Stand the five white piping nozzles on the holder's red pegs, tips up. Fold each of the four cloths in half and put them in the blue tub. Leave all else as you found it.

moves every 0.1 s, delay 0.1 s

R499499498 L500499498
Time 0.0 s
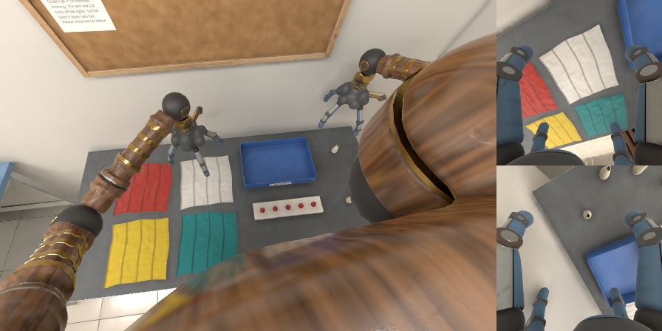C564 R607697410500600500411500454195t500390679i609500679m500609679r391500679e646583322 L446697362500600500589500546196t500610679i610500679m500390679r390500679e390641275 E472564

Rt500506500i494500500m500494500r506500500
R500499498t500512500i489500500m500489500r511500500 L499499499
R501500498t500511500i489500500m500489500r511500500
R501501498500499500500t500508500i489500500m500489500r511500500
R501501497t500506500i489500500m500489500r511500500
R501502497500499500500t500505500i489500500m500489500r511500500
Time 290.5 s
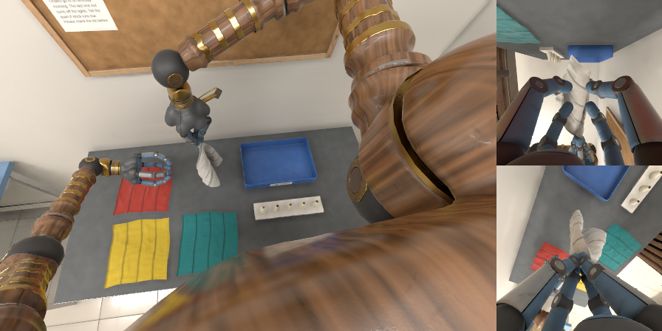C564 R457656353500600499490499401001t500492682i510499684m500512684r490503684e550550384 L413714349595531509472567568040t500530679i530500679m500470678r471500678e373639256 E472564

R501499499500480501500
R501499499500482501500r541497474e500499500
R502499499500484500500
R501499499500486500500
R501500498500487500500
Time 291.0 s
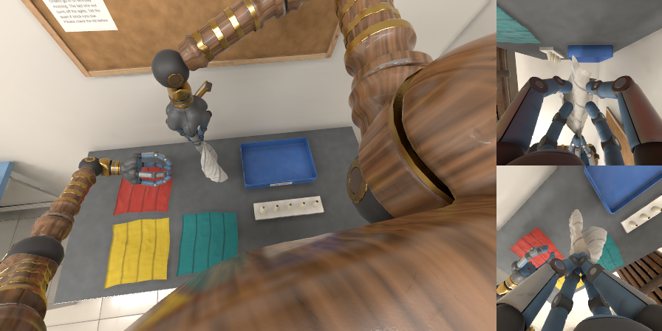C564 R457656353500600499527499404001t500492682i510499683m500512684r490503684e550549384 L413714349595531509472567568040t500530679i530500679m500470678r471500678e373639256 E472564

R501500499500488500500
R501499499500490500500
R501499499500492500500
R501499499500494500500e498498500
R501499499500495500500
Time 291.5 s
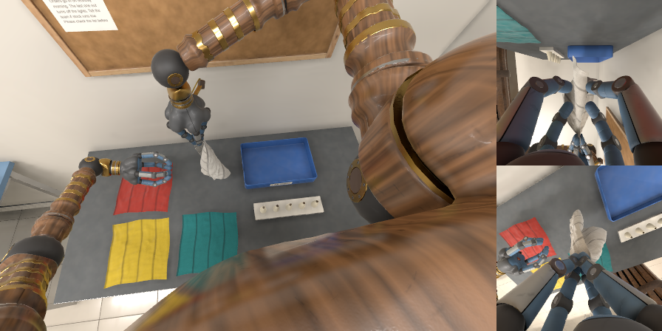C564 R457656353500600499546499411001t500492682i510499683m500512684r490503684e550550384 L413714349595531509472567568040t500530679i530500679m500470678r471500678e373639256 E472564

hold
R501500499500499500500
hold
hold
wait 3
L503498498500499500500
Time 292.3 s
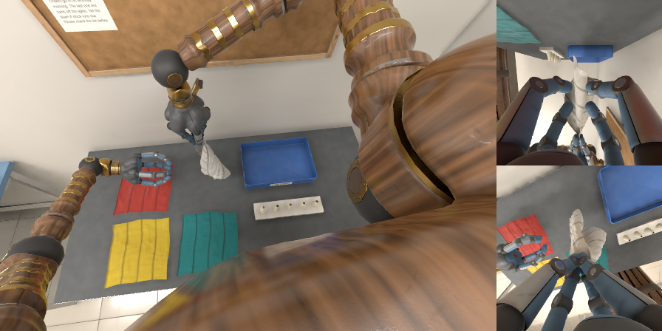C564 R457656353500600499550499414001t500492682i510499683m500512684r490503684e549549384 L413714349595531509472567568040t500530679i530500679m500470678r471500678e373639256 E472564

L506497497
L509496495500498500500
L511495494500497500500
L514493493500497500500
L517492492500497500500e499506480
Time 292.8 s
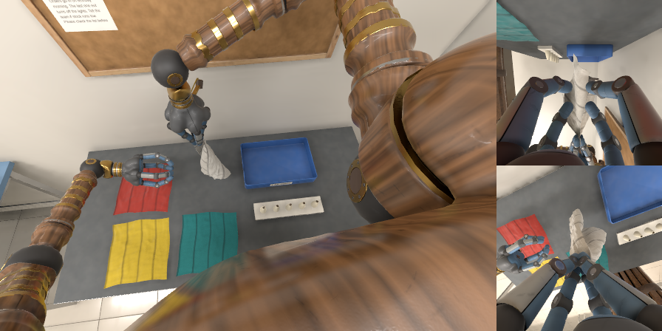C564 R457656353500600499550499414001t500492682i510499683m500512684r490503684e550549384 L416713348594531512470567567040t500530679i530500679m500470678r471500678e373642249 E472564

L520492490500496500500e500508476
L522491489500495499500e504510472
L523490489500495499500e506511472
L523490490500495500500e507510474
L523490490500495500500e508509475
